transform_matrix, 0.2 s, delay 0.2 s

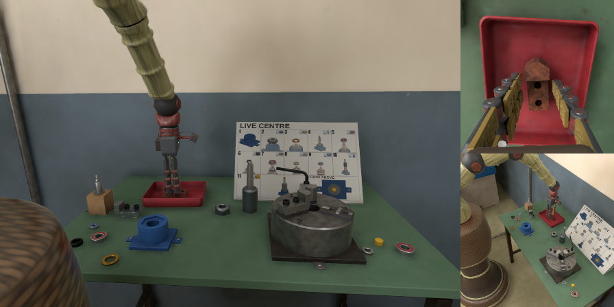R 731 22 803, 0 0 -100, 95 31 0, 43. Base. Camera -81 -373 1168, 93 22 -28, 23 -97 -1
matrix: -0.308 0.951 0.004 0.731 0.951 0.308 -0.002 0.022 -0.003 0.003 -1.000 0.803; gripper: 0.043
base: 0.000 0.000 0.000

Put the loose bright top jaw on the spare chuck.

matrix: -0.269 0.963 0.008 0.703 0.963 0.269 0.002 0.039 0.000 0.008 -1.000 0.845
